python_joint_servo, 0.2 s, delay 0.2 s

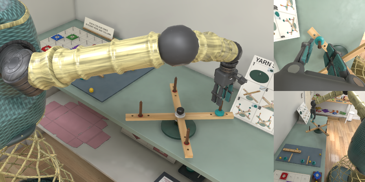R joints 125 48 30 88 -63 -61 -67, 797 -476 166, 0 0 -100, -100 3 0, 41. Torso joints 687. Base. Camera -237 -1224 1109, 49 63 -60, 80 -60 2
arm.servo_j([2.181, 0.842, 0.526, 1.539, -1.100, -1.063, -1.175])
arm.gripper.move(0.041)
torso.move(0.687)
base.move(0.000, 0.000, 0.000)

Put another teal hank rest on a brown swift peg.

arm.servo_j([2.274, 0.796, 0.540, 1.656, -1.084, -1.100, -1.048])
